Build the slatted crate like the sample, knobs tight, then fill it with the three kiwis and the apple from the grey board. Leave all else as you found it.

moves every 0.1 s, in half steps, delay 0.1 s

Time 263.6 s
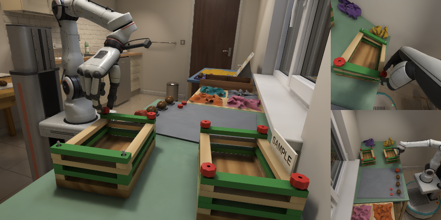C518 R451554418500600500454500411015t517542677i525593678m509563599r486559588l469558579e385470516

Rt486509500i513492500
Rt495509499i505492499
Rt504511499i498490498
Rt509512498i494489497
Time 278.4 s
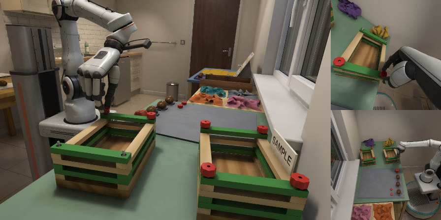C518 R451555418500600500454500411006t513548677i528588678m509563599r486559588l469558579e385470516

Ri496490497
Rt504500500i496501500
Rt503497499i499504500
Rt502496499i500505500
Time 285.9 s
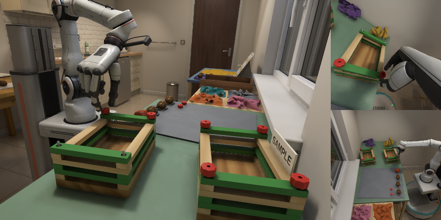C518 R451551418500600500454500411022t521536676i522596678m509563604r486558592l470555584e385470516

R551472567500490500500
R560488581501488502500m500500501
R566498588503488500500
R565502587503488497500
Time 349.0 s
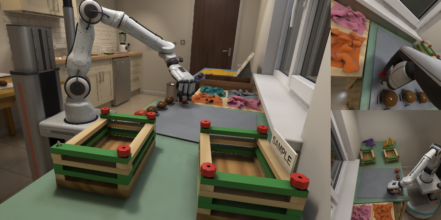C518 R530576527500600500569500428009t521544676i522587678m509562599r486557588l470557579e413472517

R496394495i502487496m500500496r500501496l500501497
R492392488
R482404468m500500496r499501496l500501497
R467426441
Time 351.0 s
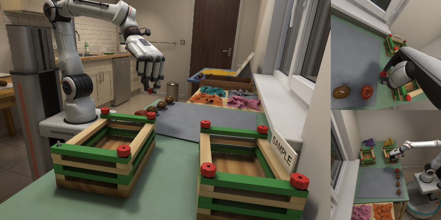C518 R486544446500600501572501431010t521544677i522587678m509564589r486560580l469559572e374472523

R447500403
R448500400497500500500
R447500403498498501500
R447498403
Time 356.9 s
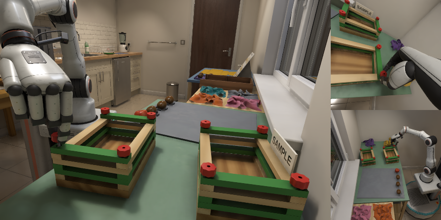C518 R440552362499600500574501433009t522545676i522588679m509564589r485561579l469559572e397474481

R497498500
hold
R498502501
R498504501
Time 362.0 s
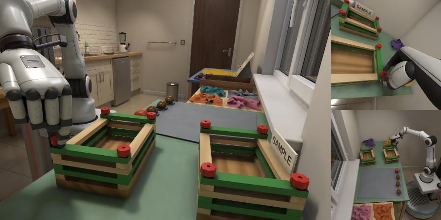C518 R439554361501600500574500432010t522544676i522587679m509564589r485561579l469559572e396474480

hold
R500504503
hold
R498502501
R497500500
hold
R496500501
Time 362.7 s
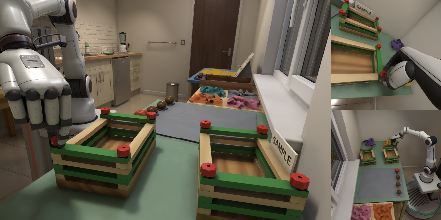C518 R439554361501600500574500433010t522544676i522587679m509564589r485561579l469559572e396474480

R494498502
hold
R495496504
R498496504
R500498503
R501500502
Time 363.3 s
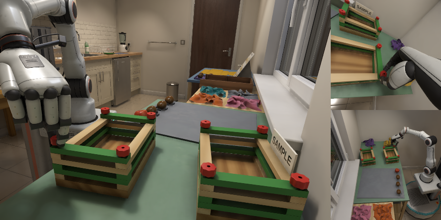C518 R439554361501600500574500433010t522545676i522587679m509564589r485561579l469559572e396474481

R498504501
R498504501
R500504503
Rt501511497i502486495
R500502506
R502500506
hold
R502496506
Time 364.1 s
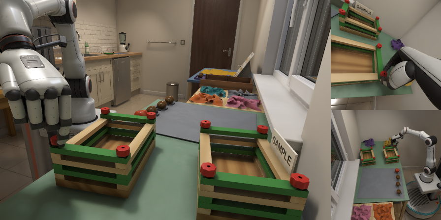C518 R439554361501600500574500432009t521545676i522588678m509564589r485561579l469559572e396474481

R501498504
R501500502
R501502502
hold
R501504502
R503504503
R505500503
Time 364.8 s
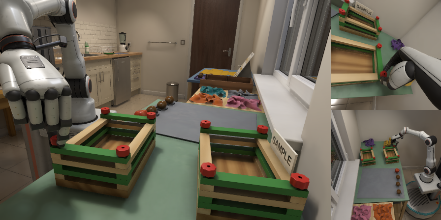C518 R439554361501600500574500432010t522544676i522587678m509564589r485561579l469559572e396474481

R503500503
hold
R501502502
hold
R500504503
R503504503
R504500502
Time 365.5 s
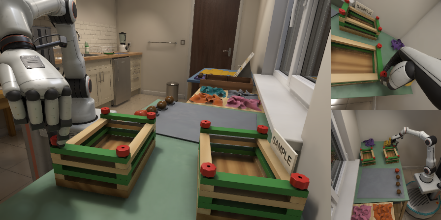C518 R439554361501600500574500432010t521544676i522587678m509564589r485561579l469559572e396474481

R503500500
hold
R501502502
R501504502
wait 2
R503500500
hold
R500502500
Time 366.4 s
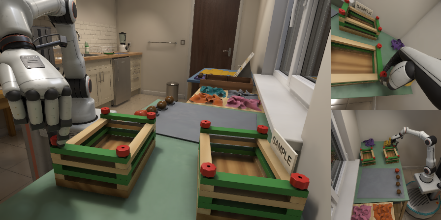C518 R439554361500600501574500433010t522543676i522586678m509564589r485561579l469559572e396474480

R500504500
hold
R501506502
R502502499
hold
R500502500t501513497i501488497
R500502503
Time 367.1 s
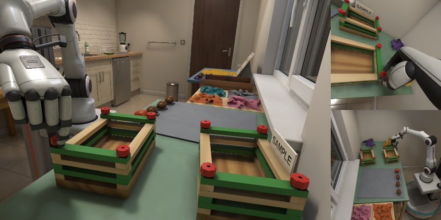C518 R439554361500600501574500433010t522543676i522586677m509564589r485561579l469559572e397475480

hold
R500504500
hold
R500500497
R500500500
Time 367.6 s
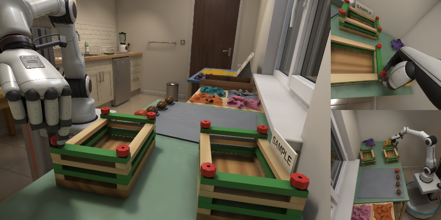C518 R439554361501600501574500433010t522543676i522586678m509564589r485561579l469559572e396475480

R498502501
R498504501
hold
R498506501
R500504500
R497502500
R496502498
R496500498
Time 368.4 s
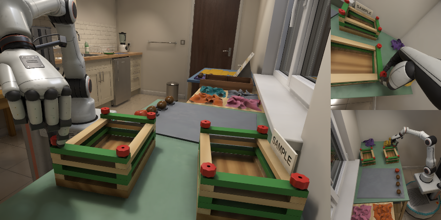C518 R439554361501600501574500433010t522543676i522586678m509564589r485561579l469559572e396475480

R494498500
R497498503
R498500501
R498502501
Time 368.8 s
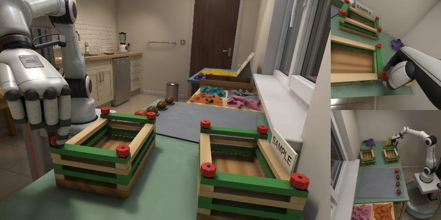C518 R439554361501600501574500433010t523544676i522587678m509564589r485561579l469559572e396475480

R498504501
hold
R497504500
R496502501
R497500503
R498502504
Rt499512497i502486496
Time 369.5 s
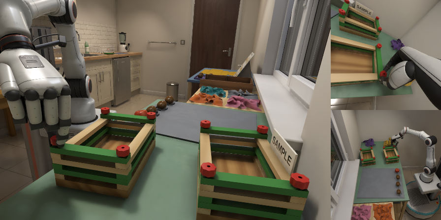C518 R439554361501600500574500433010t523544676i522587678m509564589r485561579l469559572e396474481

R498504501
hold
R497504503
R497502505
R495502504
R497502500
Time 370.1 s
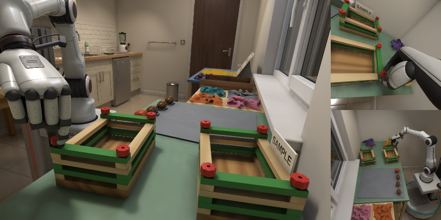C518 R439554361501600500574500432009t522545676i522588678m509564589r485561579l469559572e396474481

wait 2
R500504500
hold
R498502504
R497500505
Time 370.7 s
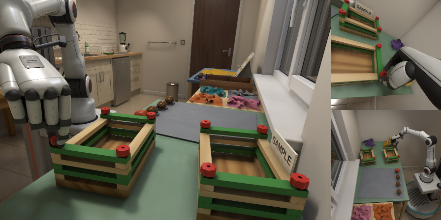C518 R439554361501600500574500432010t522545676i522587678m509564589r485561579l469559572e396474481

R500500506
R500498506
hold
R500498503
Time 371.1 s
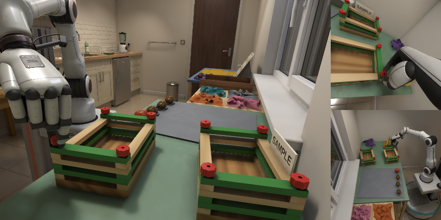C518 R439554362501600500574500432009t521545676i522588679m509564589r485561579l469559572e396474481

R501500502
R500502503
R500502503
R500504503
R501502504
R504500507
R504500505
R501500502
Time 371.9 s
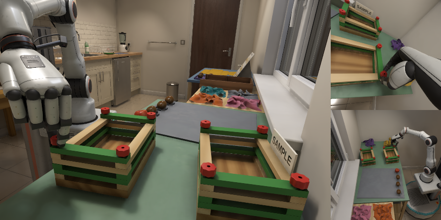C518 R439554362501600500574500432009t520545676i522588679m509564589r485561579l469559572e396474481

R500502500
hold
R500504503
hold
R503502503
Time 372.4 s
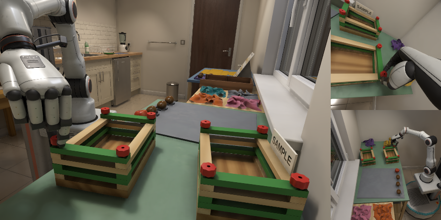C518 R439554362501600500574500432010t520545676i522587678m509564589r485561579l469559572e396474481

R507502505
R507500505t503512497
R507498505
R504498502
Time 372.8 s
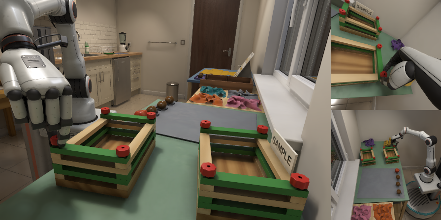C518 R439554362500600500574500432010t520544676i522587678m509564589r485561579l469559572e396474481

hold
R501500502
R501502502
hold
R503504503
R505502503
R507500502
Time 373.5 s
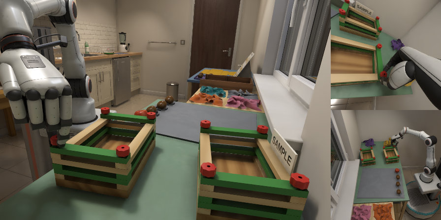C518 R439554361501600500574500433010t520544676i522586678m509564589r485561579l469559572e396474481

R504500502
R501500502t504513497i502488497
R501502502
R501504502
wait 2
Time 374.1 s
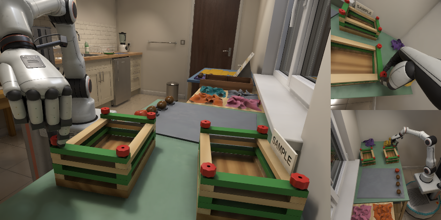C518 R439554361501600500574500433010t521543677i522586678m509564589r485561579l469559572e396474481

R503500500
hold
R501502502
R501504502
hold
R501506502
R503504500
R503502500
R500502500
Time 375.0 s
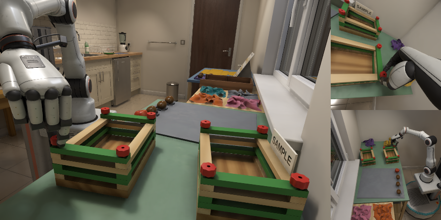C518 R439554361501600500574500433011t521543677i522585678m509564589r485561579l469559572e397475480

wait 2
R501504502
hold
R502502499
R500500500
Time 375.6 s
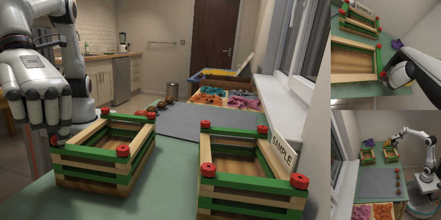C518 R439554361501600500574500433011t522543677i522585678m509564589r485561579l469559572e396475480

hold
R501502502
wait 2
Rt501509498i501491498m500500501r500500501l500500501
Rt500499500i500501500m500500503r500499502l500499502
Rt500495500i501505500m500499504r500499503l501499503
Rt495497500i505504500m500500504r500499503l501499503
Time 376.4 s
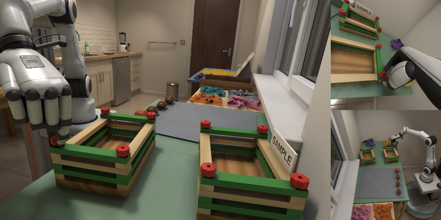C518 R439554361501600500574500433012t522542677i522586679m509564590r485560580l468559573e396475480

Rt488501500i512500500m500500503r500500503
Rt483506500i516494500m500500503l501500502
R498498501t485509500i513492500r500500502
Rt494509500i505491499m500500502l501500502
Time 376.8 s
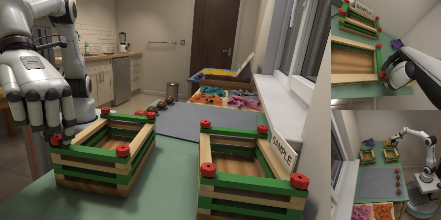C518 R439555361501600501574500433013t510541677i535587679m509563595r485560584l469558576e397475480

Rt503510499i498490498r500499502
Rt509511499i494488497m500500501
Rt510507500i494491498m500500501
Ri494492498
